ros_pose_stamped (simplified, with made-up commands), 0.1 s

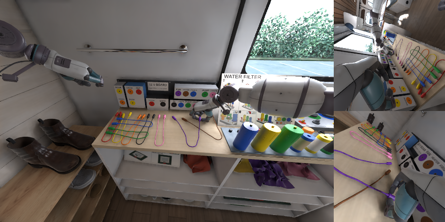R 805 -208 0, 16 -8 -98, 45 89 0, 5, tips 24 39 133, 27 75 134, 9 54 93. L 756 336 255, 65 -6 -76, 8 100 0, 14, tips 24 -34 133, 26 -83 135, 9 -54 93. Base. Head 0 35. Camera 262 0 456, 81 0 -58, 0 -100 0
right_pose: {position: {x: 0.8052, y: -0.2085, z: -0.0002}, orientation: {x: 0.231, y: 0.969, z: -0.021, w: 0.085}}
right_gripper: {position: 0.0047}
right_thumb: {thumb_x: 0.0238, thumb_y: 0.0395, thumb_z: 0.1333}
right_index: {index_x: 0.0267, index_y: 0.0749, index_z: 0.1341}
right_middle: {middle_x: 0.0087, middle_y: 0.0544, middle_z: 0.0926}
left_pose: {position: {x: 0.7557, y: 0.3364, z: 0.2546}, orientation: {x: 0.038, y: 0.938, z: -0.016, w: 0.345}}
left_gripper: {position: 0.0138}
left_thumb: {thumb_x: 0.0239, thumb_y: -0.0343, thumb_z: 0.1331}
left_index: {index_x: 0.0258, index_y: -0.0827, index_z: 0.1352}
left_middle: {middle_x: 0.0087, middle_y: -0.0542, middle_z: 0.0926}
base: {forward: 0.0000, left: 0.0000, turn_left: 0.000}
head: {pan: -0.002, tilt: 0.619}

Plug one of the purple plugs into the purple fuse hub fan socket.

right_pose: {position: {x: 0.8046, y: -0.2104, z: -0.0057}, orientation: {x: 0.230, y: 0.969, z: -0.025, w: 0.085}}
right_gripper: {position: 0.0000}
right_thumb: {thumb_x: 0.0238, thumb_y: 0.0435, thumb_z: 0.1333}
right_index: {index_x: 0.0268, index_y: 0.0714, index_z: 0.1351}
right_middle: {middle_x: 0.0087, middle_y: 0.0544, middle_z: 0.0927}
left_pose: {position: {x: 0.7564, y: 0.3360, z: 0.2543}, orientation: {x: 0.038, y: 0.938, z: -0.016, w: 0.345}}
left_gripper: {position: 0.0139}
left_thumb: {thumb_x: 0.0240, thumb_y: -0.0344, thumb_z: 0.1330}
left_middle: {middle_x: 0.0087, middle_y: -0.0541, middle_z: 0.0926}
base: {forward: -0.0001, left: 0.0000, turn_left: 0.000}
